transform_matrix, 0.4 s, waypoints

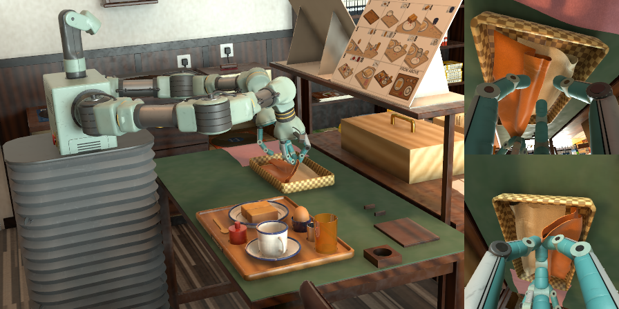R 615 -318 92, 26 14 -95, -83 54 -15, 0, tips 0 -9 145, 7 5 145, -4 2 144. L 640 -135 72, 16 -26 -95, 76 65 -5, 37, tips 0 27 146, 23 -13 147, -23 -13 146. Base. Camera -201 -2000 702, 32 90 -30, 93 -36 -6
right matrix: -0.493 -0.829 0.262 0.615 -0.830 0.539 0.144 -0.318 -0.260 -0.146 -0.954 0.092; gripper: 0.000; thumb: 0.000 -0.009 0.145; index: 0.007 0.005 0.145; middle: -0.004 0.002 0.144
left matrix: -0.632 0.759 0.156 0.640 0.715 0.649 -0.262 -0.135 -0.300 -0.054 -0.952 0.072; gripper: 0.037; thumb: 0.000 0.027 0.146; index: 0.023 -0.013 0.147; middle: -0.023 -0.013 0.146
base: 0.000 0.000 0.000

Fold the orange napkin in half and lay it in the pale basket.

right matrix: -0.494 -0.829 0.262 0.615 -0.830 0.539 0.143 -0.319 -0.260 -0.147 -0.954 0.092; thumb: 0.000 -0.005 0.143; index: 0.002 0.002 0.142; middle: -0.002 0.001 0.143
left matrix: -0.734 0.669 0.114 0.651 0.606 0.722 -0.334 -0.141 -0.306 -0.176 -0.936 0.060; gripper: 0.036; thumb: 0.000 0.026 0.146
